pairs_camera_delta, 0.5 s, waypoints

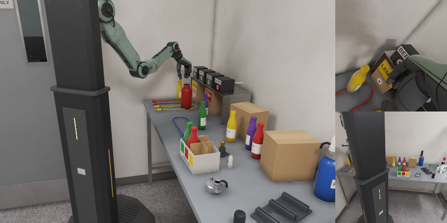R 120 -264 1860, 3 94 35, 74 -26 62, 39, tips 19 27 148, 31 85 150, 9 85 150, -14 48 80. Base. Camera 590, 0 -94 -33

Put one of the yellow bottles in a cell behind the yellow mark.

position x=-24 y=-14 z=+102 rotation rx=+0.9 ry=-4.6 rz=-1.6 thumb thumb_x=+0 thumb_y=+0 thumb_z=+0 index index_x=+0 index_y=-1 index_z=+0 middle middle_x=+0 middle_y=-1 middle_z=+0 ring ring_x=+0 ring_y=+0 ring_z=+0 | base forward=+0 left=+0 turn_left=+0.0
